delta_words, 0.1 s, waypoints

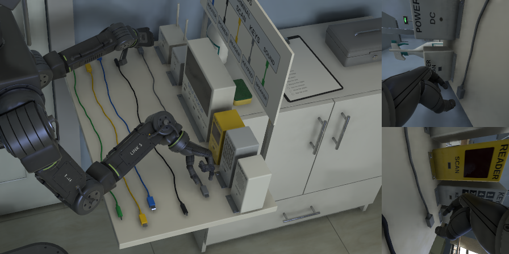R 159 1369 1135, 27 71 -65, 92 0 38, 16, tips 13 19 105, 13 59 105, 5 36 62, -8 34 56, -18 32 50. L -47 1369 1711, -18 71 68, -97 0 -25, 16, tips 13 -19 104, 12 -59 105, 5 -37 62, -8 -34 56, -18 -33 50. Base. Camera 2263, 6 72 70, 100 -9 0

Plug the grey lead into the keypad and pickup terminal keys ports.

R right 1 down 29 near 3 cw 2 close 1t500500500i500500500m499500500r500500500l499500500 L left 2 down 28 away 2 ccw 2 open 1t500501500i500499500m499500500r500500499l500501499 B500500500
